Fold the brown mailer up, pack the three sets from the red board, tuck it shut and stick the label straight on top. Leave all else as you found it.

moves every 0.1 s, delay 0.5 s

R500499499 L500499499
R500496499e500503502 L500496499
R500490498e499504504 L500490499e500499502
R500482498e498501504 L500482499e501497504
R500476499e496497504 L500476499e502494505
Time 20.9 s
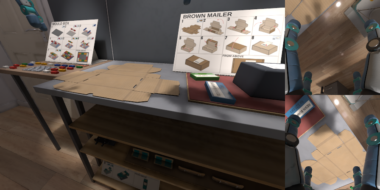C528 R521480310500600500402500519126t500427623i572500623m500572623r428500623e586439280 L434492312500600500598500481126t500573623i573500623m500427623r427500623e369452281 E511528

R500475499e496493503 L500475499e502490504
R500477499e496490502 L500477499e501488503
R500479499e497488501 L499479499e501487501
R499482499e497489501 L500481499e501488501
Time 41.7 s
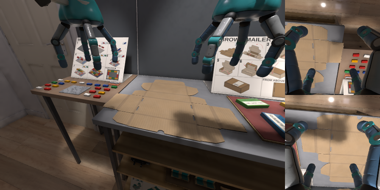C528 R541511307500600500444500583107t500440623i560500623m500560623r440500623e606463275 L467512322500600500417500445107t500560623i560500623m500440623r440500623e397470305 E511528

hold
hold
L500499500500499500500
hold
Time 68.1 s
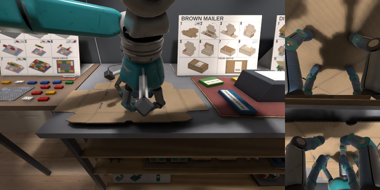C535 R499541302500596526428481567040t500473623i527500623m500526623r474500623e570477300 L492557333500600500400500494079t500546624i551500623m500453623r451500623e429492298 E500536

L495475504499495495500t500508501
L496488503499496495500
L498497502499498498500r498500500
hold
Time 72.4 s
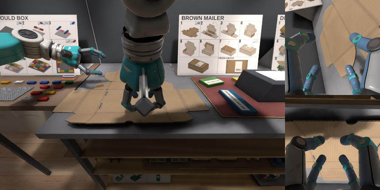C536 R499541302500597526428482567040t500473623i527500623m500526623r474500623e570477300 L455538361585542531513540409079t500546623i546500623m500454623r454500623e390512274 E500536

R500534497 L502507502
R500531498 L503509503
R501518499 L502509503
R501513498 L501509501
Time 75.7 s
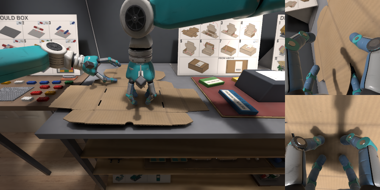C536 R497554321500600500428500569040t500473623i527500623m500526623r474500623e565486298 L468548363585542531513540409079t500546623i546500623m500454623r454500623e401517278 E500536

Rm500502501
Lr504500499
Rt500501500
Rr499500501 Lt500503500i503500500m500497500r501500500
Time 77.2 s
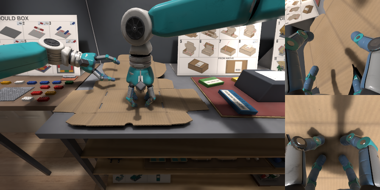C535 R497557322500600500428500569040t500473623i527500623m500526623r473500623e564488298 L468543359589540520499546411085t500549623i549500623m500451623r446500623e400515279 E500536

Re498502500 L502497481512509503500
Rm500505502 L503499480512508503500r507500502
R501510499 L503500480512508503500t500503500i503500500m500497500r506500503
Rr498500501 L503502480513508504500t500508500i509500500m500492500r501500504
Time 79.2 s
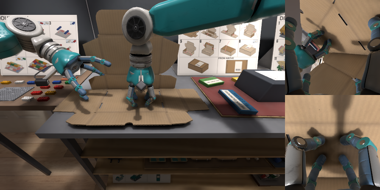C535 R497556322499600500428499569039t500473623i527500623m500526623r473500623e565487299 L462542327576563485436576493126t500578621i577500621m500423621r421500620e386512272 E500536

Rm500509502 L503510498
L503511498
Rr497500502 L503511498
Lt500501500
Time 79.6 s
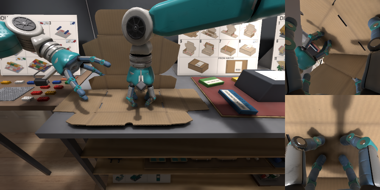C535 R497556322499600500428499569039t500473623i527500623m500526623r473500623e565486298 L462542327576563485436576493126t500578620i577500620m500423620r421500620e386512272 E500536

Ri504500502 Lt500502500
hold
R501507499t500499501 Lt500503499
R500490498m500507502
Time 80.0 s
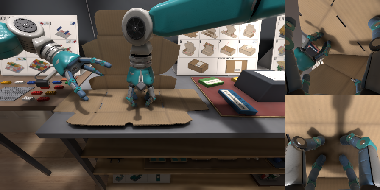C535 R497556322499600500428499569040t500473623i526500623m500527623r473500623e564487299 L462543327575564485435576494126t500577620i578500620m500422620r422500620e386512272 E500536

R499472496500500500500m500506502 Lt500504498
R492465488506500500500i501500500m500499500r500500499
R487472478512500500500i498500499m500494499r502500499 Lr509500503
R483482473516500500500r502500499 Lt500505498r508500503
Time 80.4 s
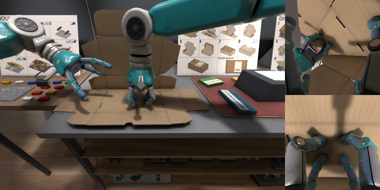C535 R497556322499600501428499569041t500473623i526500623m500528623r473500623e564487299 L462543327575565485434575494126t500576621i578500620m500422620r423500620e386512273 E500536

R482488472517500500500t500501499i498500499m500495499
R482490471516500500500 Lr506500503
R483492471516500500500 Lt500506497
R483497470517500500500 Lr506500503
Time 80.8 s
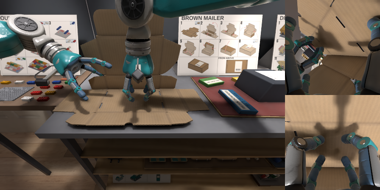C535 R495546318500600506428495569047t500472624i529500624m500533625r471500624e566482299 L462543327574565485434574494126t500576621i578500620m500422620r423500621e386512272 E500536

R484503469517500500500e465499493 Lr505500502
R486513469516500500500
R489522472514500500500 Lt500507496
R493528483509500500500 L502510498r504500502
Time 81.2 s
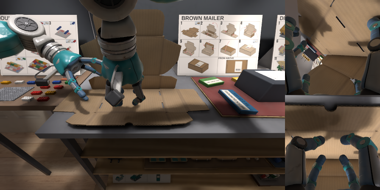C535 R487541305499594533428477565040t500473623i527500623m500527624r473500624e558476300 L462543327574565485434574494126t500576621i578500620m500422620r424500621e386512272 E500536

R497527495504500500500 Lt500508496
R500517501
R500505503
R500500511 Lr504500502
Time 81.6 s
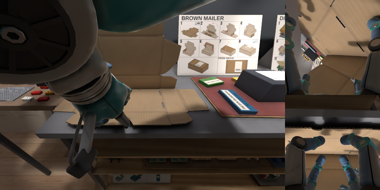C535 R481546292499584554428462558040t500473623i527500623m500527624r473500624e543479296 L462543327574565485434575494126t500577621i578500620m500422620r424500621e386512272 E500536

R500498520499500500500 Lt500508496
R500489523495500500500 Lt500509496
R500481521490500500500e515484508
R500479521487500500500e517484508
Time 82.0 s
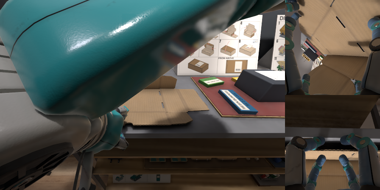C535 R480554291499582558428459556040t500473623i527500623m500527624r473500624e540484294 L462543327574565485434575494126t500577620i578500620m500422620r423500621e386512272 E500536

R500483523484500500500e516490506
R500488525483500500500e516493505 Lt500510495
R500492527483500500500t500502500
R500495527483500500500
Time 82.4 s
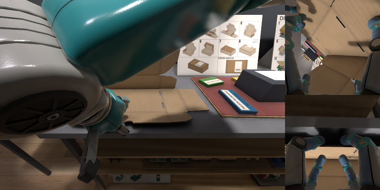C535 R480550299499586551428464559041t500472623i527500623m500527624r473500624e545480296 L462543327574565485434575494126t500577621i578500620m500422620r422500620e386512273 E500536

R500498525484501500500t500503500i498500500 Lt500511494r504500501
R500501516490501500500
R500501506496500500500t500503499i497500499
Rt500503499 Lt500512493
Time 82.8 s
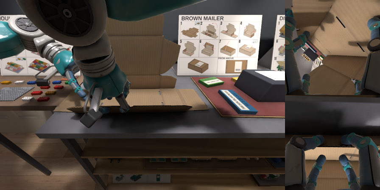C535 R480545308500596529428480566042t500471623i528500623m500527624r473500624e551477298 L462543327574565485434575494126t500577621i578500620m500422620r422500620e386512273 E500536

Rt500503499
L502511497500500498500r505500502
Ri497500500 L504513497503497503500t500512493r505500503
L506516498507495508500e494500494
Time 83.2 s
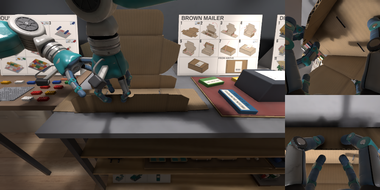C535 R480544314500599514428490569041t500472624i528500623m500527624r473500624e551478298 L462543327574565484434575494126t500577621i578500620m500422620r422500620e386512273 E500536

Rt500503499 L507518498509494510500t500513492
Ri497500499 L508518499509494509500t500515492
L507516499505497505500t500517491
Rt500503499 L505513499502500501500t500513494i499500500r505500502
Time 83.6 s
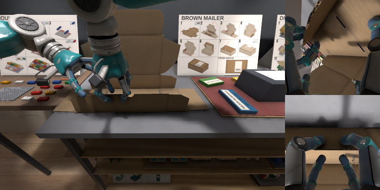C535 R480544314500599514428490569041t500473623i528500623m500527624r473500624e551478298 L462543327572568487431572494126t500576621i578500620m500422620r421500619e386511273 E500536

Lt500503499i493500503m500506503r508500504
Lt500500501i491500504m500509504r510500505
L503512498r510500504
Ri499500500 Lt500498502i492500504m500509504r512500505
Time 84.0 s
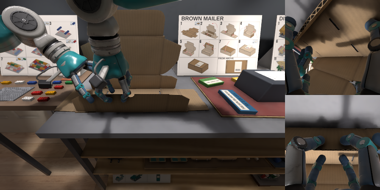C535 R480544314500599514428490569040t500473623i526500623m500527624r473500624e551479298 L464546328562579502422562493126t500573622i578500620m500422620r421500620e384509273 E500536

Lt500500501i496500502m500504502r508500504
R501500501 Lt500502500i499500501m500499500r505500502
R503498494 Lt500503499i501500499m500496498r503500501
R506493488t500499500i503500500m500503500r497500500 Lt500504499i502500499m500496498r502500501
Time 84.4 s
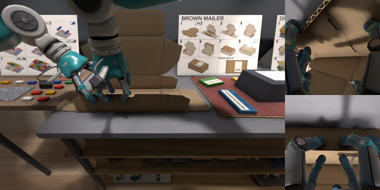C535 R480544314500599514428490569040t500473623i526500623m500527624r473500624e551479298 L464546328561579502421561493126t500570623i571500623m500429623r425500621e384509272 E500536

R514479492497499501500t500488500i513500500m500512499r489500499 Lm500496499
R522465501495497501500t500479501i521500501m500520500r481500500 Lt500505498m500497499r502500501
R530469505495492504500t500482500i518500500r483500500 Li499500500r502500501
R533483505497487507500t500489500m500511500
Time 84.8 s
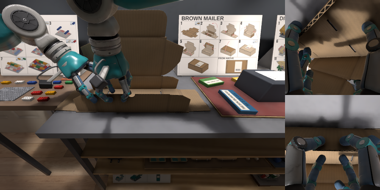C535 R480544313500599514428490569039t500475623i526500623m500527624r473500624e552478298 L464546328560580502421560494125t500569624i572500623m500431624r426500622e384509273 E500536

R535493504498484508500 Li499500501
R534495504498483509500 Lt500505499m500499500r502500501
R534497504499483509500
R535499503500484510500e551505488
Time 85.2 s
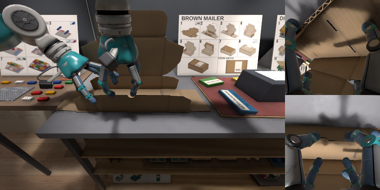C535 R489533312496599509424491565072t500457623i543500624m500543624r457500624e564473300 L464546328560580502421560494126t500569624i575500622m500427623r425500622e384509273 E500536

R536503503502486511500e551507484
R535506503504488513500e551511479
R534510501506491514500
R533513501508493515500
